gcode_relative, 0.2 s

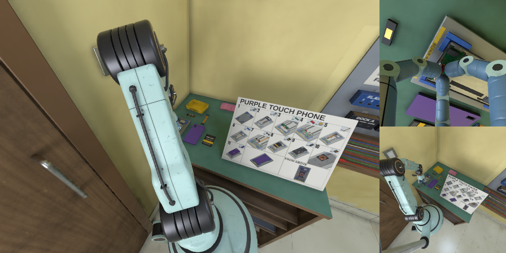R 11 -444 27, 0 0 -100, -54 -84 0, 7, tips 0 -11 132, 10 6 133, -10 6 133. Base. Head -97 43. Camera -26 128 599, -9 -73 -68, -99 13 0

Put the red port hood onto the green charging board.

G91 G1 X-0.1 Y0.0 Z-4.9 A0.0 B0.0 C0.0 S3.0
